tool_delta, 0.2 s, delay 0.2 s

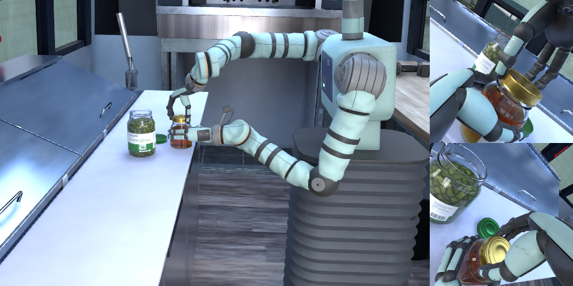R -102 421 1464, 0 100 0, -79 0 61, 49, tips 14 9 105, 20 68 105, 4 72 105. L -103 468 1475, -68 14 72, 73 1 68, 57, tips 12 -4 104, 18 -73 105, 4 -75 105. Camera 1434, 1 33 95, 100 -2 0

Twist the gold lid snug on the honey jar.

R498501500500500507482t508532493i496480496m499484496 L499497500502500499485t508463493i498524497m500514497
